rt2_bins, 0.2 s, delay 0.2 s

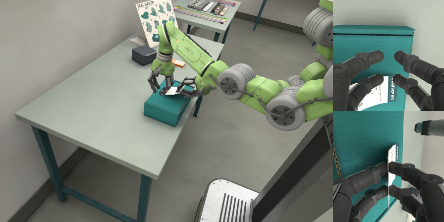R 529 -88 920, 83 -1 -56, 56 -1 83, 0, tips 18 -5 146, 18 6 146, -18 6 146, -18 -6 145. L 605 -6 943, 1 1 -100, 100 -2 1, 13, tips 19 15 147, 18 -14 146, -18 -14 146, -18 14 146. Base. Camera 356 756 1506, 19 -74 -65, -92 -36 13

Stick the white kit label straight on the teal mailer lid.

0 128 128 125 128 131 128 255 128 129 127 128 128 128 128 128 128 128 128 128 126 110 115 128 128 128 222 128 128 128 128 128 128 128 128 128 128 128 128 128 128 128
